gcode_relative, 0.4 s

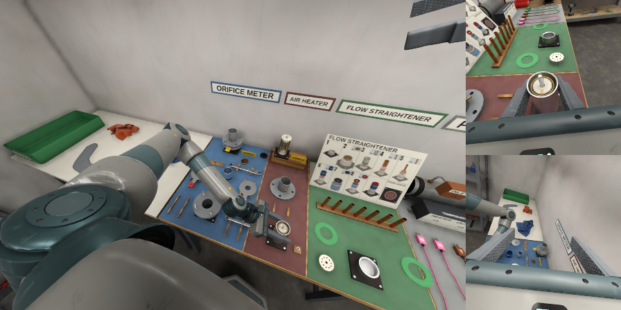R 595 -44 737, 11 92 -37, 97 -2 23, 128. L 428 -26 91, 28 -79 -54, -94 -34 0, 56. Base. Camera 125 42 768, 59 37 -71, 53 -85 0

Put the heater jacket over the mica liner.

T2 G91 G1 X0.0 Y0.3 Z-1.0 A0.1 B0.0 C0.0 S81.7
